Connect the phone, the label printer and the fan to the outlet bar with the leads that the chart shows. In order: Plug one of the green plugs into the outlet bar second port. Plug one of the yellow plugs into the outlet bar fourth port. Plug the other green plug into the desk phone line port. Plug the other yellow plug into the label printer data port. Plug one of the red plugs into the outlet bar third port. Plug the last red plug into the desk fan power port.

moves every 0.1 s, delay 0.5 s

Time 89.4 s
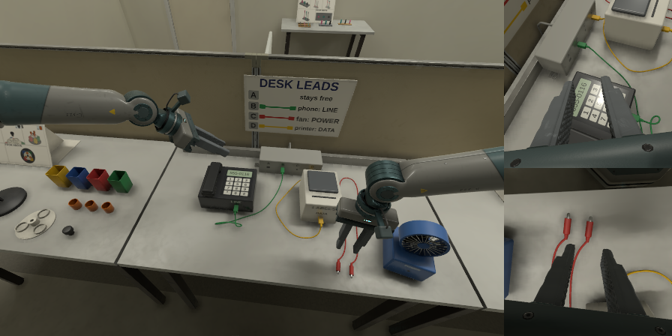C546 R570655323498600491405500531035e641548302 L480616386566570526537500407035e370542322

hold
R500508496500499500491
R499516493
R497527490
R496534488
R496536489e498532501
R497535490501500501500e501535496
R499530493e500530496
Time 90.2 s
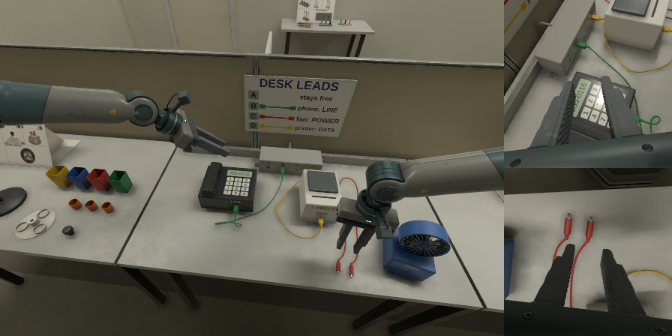C546 R570656322498600491405500530026e641549302 L481616387566570526537500407035e370542323

R500526496e498523498
R499522498
R499519498
R500514498
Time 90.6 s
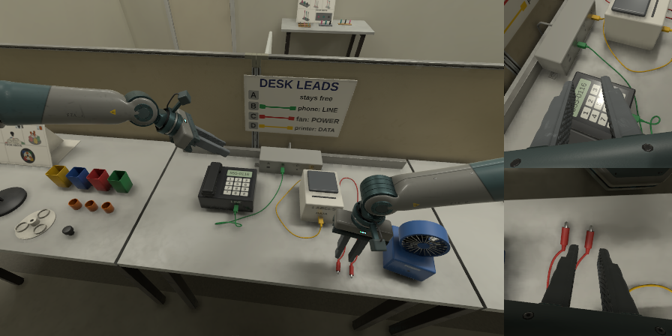C546 R569665319498600491405501530026e640555303 L481616386566570526537500407035e370542323

hold
R500503499
hold
hold
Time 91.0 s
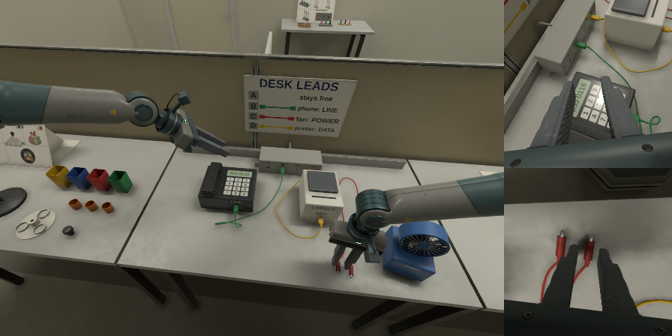C546 R569674318497600492405500530026e640564302 L481617386566570526537500407035e370542323

R500501499500500500474
hold
hold
hold
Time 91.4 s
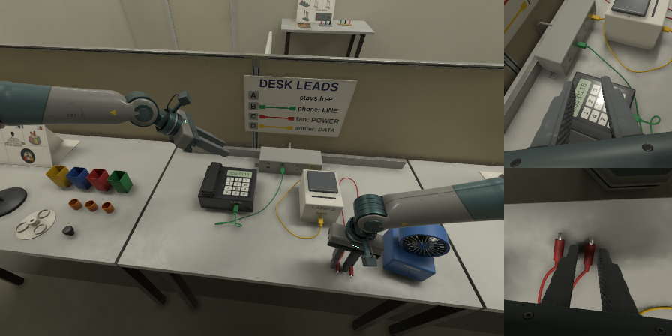C546 R569678318497600492405500530026e639566302 L481617386566570526537500407035e370542323

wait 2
R500490500
R501478501
R505464506499503500500
R512457512498506500500
R522458524496513502500
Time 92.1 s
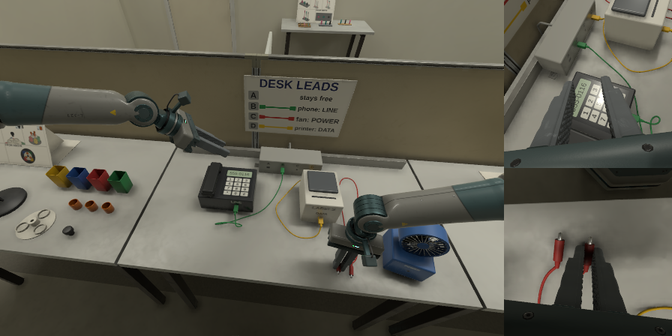C546 R569678318497600492405500530011e639566302 L481617386566570526537500407035e370542323

R531463535495518503500
R537469544494523503500e514479483 Le501501501
R539472549494525504500e510483489
R536476553495527504500
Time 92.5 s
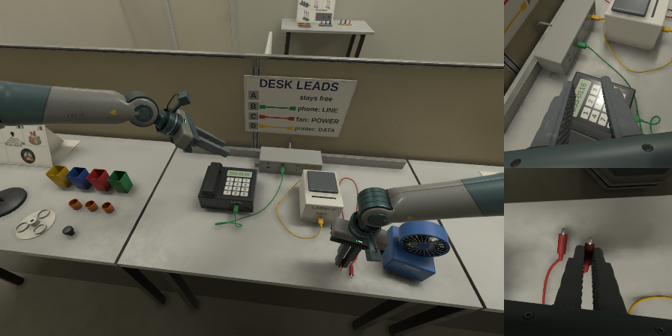C546 R570670319497600492405500531011e641563301 L481617386566570526537500407035e370542323

R532479558495528504500
R527483562496530505500
R522486566496530506500
R518489568497531506500e483507521
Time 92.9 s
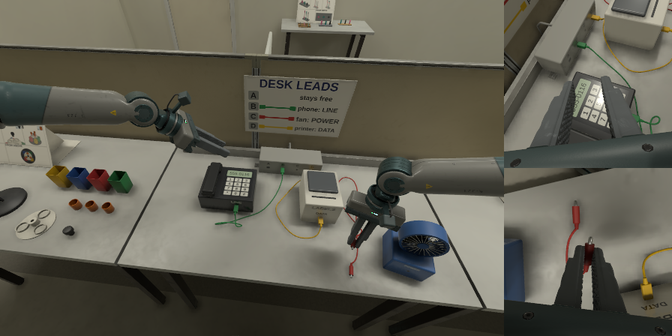C546 R579659330492599487413499550011e646555295 L481617386566570526537500407035e370542323

R515492570498531506500e479506524
R513493571498532506500
R512493571498532505500
R507494568498532505500
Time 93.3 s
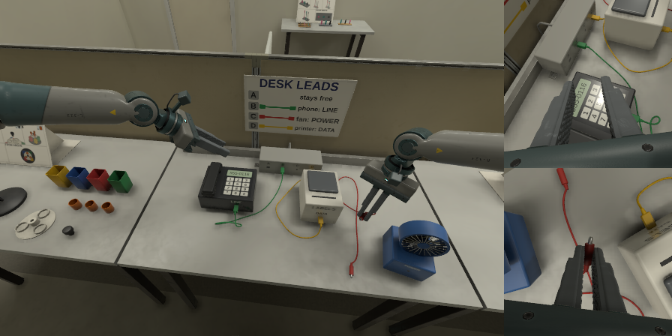C546 R590651349482597485433499575011e646552295 L481616387566570526537500407035e370542322

R501495565499533504500
R490496557500533502500
R480496549500533500500
R471497541500533499500
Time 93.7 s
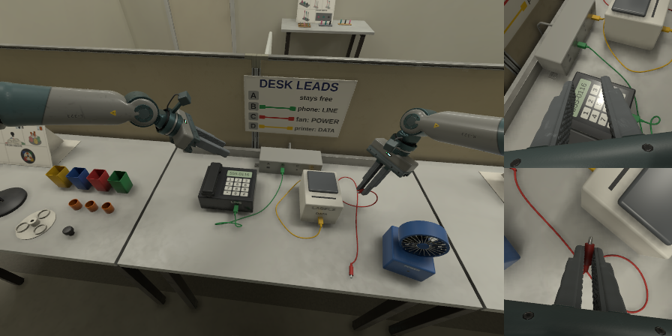C546 R595649372470595489463499593011e640554302 L481617386566570526537500407035e370542322

R465498535500534498500
R463499528500534497500e481486516
R462500523499533496500
R464501517498533496500
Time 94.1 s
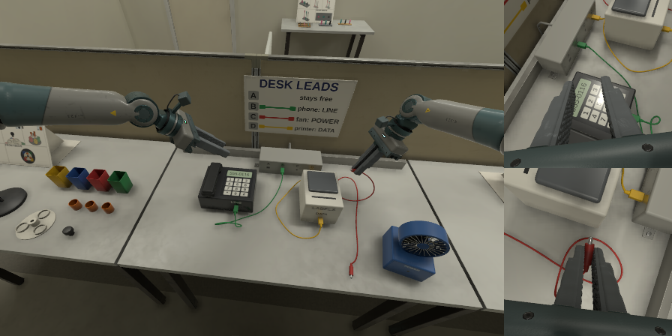C546 R595647392464593499498501600011e630559311 L481617386566571526537500407035e370542322

R464501512497533496500
R466502508496533496500
R466503505496533495500
R467503503495533495500
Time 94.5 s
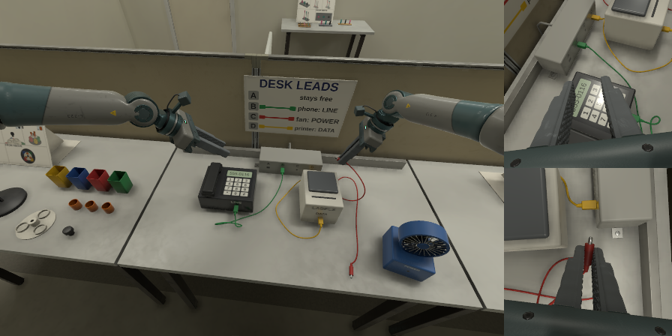C546 R584646404468594511535501594011e624557317 L481617386566571526537500407035e370542322

R468504502495533495500
R469505500495533495500e462493517
R469507499495533495500e461499516
R470509496494533496500e465507513
